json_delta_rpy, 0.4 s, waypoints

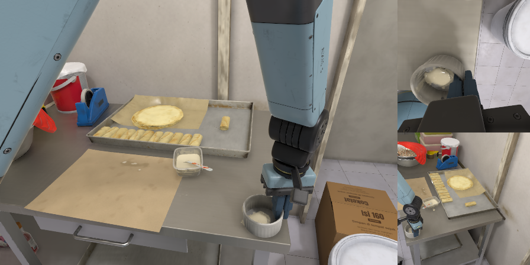R 163 -556 37, 1 1 -100, -52 -85 -1, 7. Camera -57 -202 471, 73 -47 -50, -56 -83 -4

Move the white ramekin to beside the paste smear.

{"arm": {"position": {"x": -0.1, "y": -0.1, "z": -1.1}, "rotation": {"roll": -0.3, "pitch": 0.4, "yaw": 0.2}, "grip": 0.38}}
